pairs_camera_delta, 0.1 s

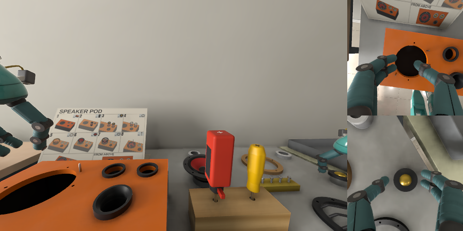R 573 197 396, 13 90 42, 90 8 -44, 66, tips 0 -42 146, 12 40 147, -12 40 147. L -297 56 228, -4 90 44, 99 -2 13, 35, tips 0 27 146, 12 -25 147, -12 -25 147. Base. Camera 294, 0 -99 -15

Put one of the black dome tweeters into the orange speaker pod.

R: position x=+0 y=+0 z=+0 grip=-9 thumb thumb_x=+0 thumb_y=+8 thumb_z=+0 index index_x=+0 index_y=-8 index_z=+0 middle middle_x=+0 middle_y=-8 middle_z=+0 | L: position x=+0 y=+0 z=+0 grip=-1 thumb thumb_x=+0 thumb_y=+0 thumb_z=+0 index index_x=+0 index_y=-1 index_z=+0 middle middle_x=+0 middle_y=+0 middle_z=+0
